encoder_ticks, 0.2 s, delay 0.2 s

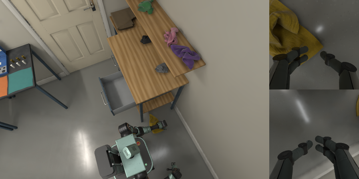R joints -1 18 121 33 -109 -55, 413 -240 257, 13 23 -97, 32 91 26, 5, tips 0 -12 145, 12 11 146, -12 10 146. L joints 19 -4 64 -4 -83 140, 510 205 65, 0 0 -100, 75 -66 0, 28, tips 0 23 146, 12 -22 147, -12 -22 147. Torso joints 112. Base. Camera 138 -121 2148, 10 43 -90, 93 -36 -6
2038,2252,3430,2420,812,1424,5,0,-12,145,12,11,146,-12,10,146,2261,2004,2778,2006,1104,3642,28,0,23,146,12,-22,147,-12,-22,147,112,0,0,2048

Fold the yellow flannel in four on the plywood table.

2038,2252,3430,2420,812,1424,5,0,-12,145,12,11,146,-12,9,146,2264,2008,2733,2010,1146,3641,28,0,23,145,12,-22,147,-12,-22,147,112,0,0,2048
